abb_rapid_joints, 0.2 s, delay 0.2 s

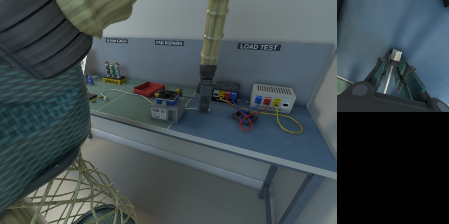R joints 120 10 10 101 143 23 92, 729 -210 868, 0 0 -100, -87 -49 0, 22. Torso joints 759. Base. Camera -29 -564 1318, 67 54 -50, 62 -78 -2
MoveAbsJ [119.6,10.0,10.4,101.2,142.5,23.4,92.2], vmax, fine, tool0;
g_MoveTo 21.7;
Set_torso [759.2];
Set_base [0.0,0.0,0.0];

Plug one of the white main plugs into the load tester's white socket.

MoveAbsJ [119.5,10.8,11.0,101.2,141.7,24.4,92.4], vmax, fine, tool0;
g_MoveTo 11.9;
